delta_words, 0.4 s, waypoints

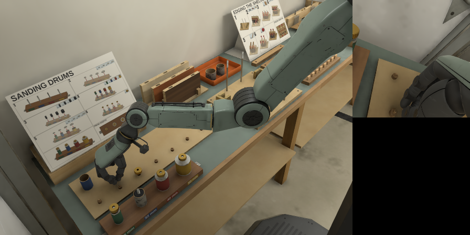R -285 767 634, -2 100 -1, -95 -2 -31, 0, tips 20 49 148, 30 62 149, 8 66 149, -13 48 78. Base. Camera 815, -6 63 77, 100 9 0

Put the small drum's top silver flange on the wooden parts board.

R left 18 down 8 away 20 tipaway 0t501513496i499493497m499493498r500500494 B500500500
